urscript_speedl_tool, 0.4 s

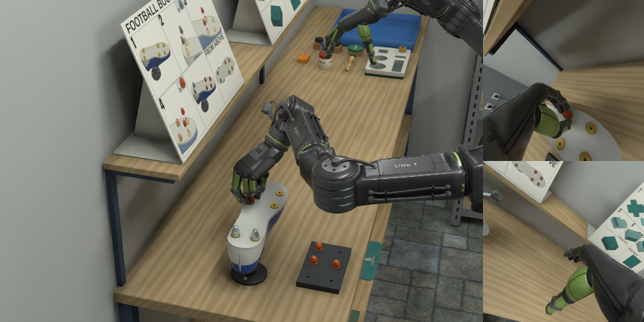R 273 713 1781, 0 100 0, -92 0 39, 96, tips 15 -12 123, 21 106 124, 4 106 125, -13 107 122, -28 104 102. L 19 931 1471, 0 100 -1, 90 0 44, 17, tips 15 -30 124, 24 -63 125, 6 -63 125, -10 -42 62, -22 -40 57. Base. Camera 1074, 0 49 87, 100 0 0

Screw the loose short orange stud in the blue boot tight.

speedl(in_tool([0.000, 0.000, 0.000, 0.00, 0.00, 0.00]), a=5) # right
rq_move(0) # right
set_thumb([0.000, 0.000, 0.000]) # right
set_index([0.000, 0.000, 0.000]) # right
set_middle([0.000, 0.000, 0.000]) # right
set_ring([0.000, 0.000, 0.000]) # right
set_little([0.000, 0.000, 0.000]) # right
speedl(in_tool([0.001, -0.002, 0.000, 0.00, 0.00, 0.04]), a=5) # left
rq_move(229) # left
set_thumb([-0.001, -0.005, 0.000]) # left
set_index([0.000, 0.006, 0.000]) # left
set_middle([0.000, 0.011, 0.000]) # left
set_ring([0.000, 0.005, 0.011]) # left
set_little([0.003, 0.003, 0.005]) # left
set_base([0.000, 0.000, 0.000])
